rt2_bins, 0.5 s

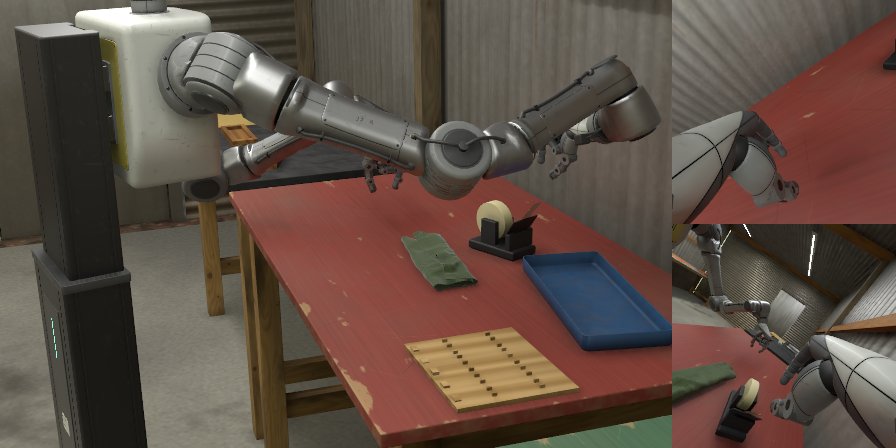R 719 -280 208, 0 50 -87, 3 87 50, 13, tips 15 30 135, 16 72 135, 7 47 80, -11 43 71. L 648 202 73, -1 0 -100, -100 7 1, 24, tips 14 -22 134, 16 -79 135, 7 -47 80, -11 -44 71. Base. Camera -474 -1662 680, 45 84 -31, 88 -48 -4

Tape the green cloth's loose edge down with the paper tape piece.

0 125 128 130 128 128 128 222 128 128 128 128 128 128 128 128 128 128 128 128 126 128 129 128 127 128 196 128 128 128 128 128 128 128 128 128 128 128 128 134 126 132
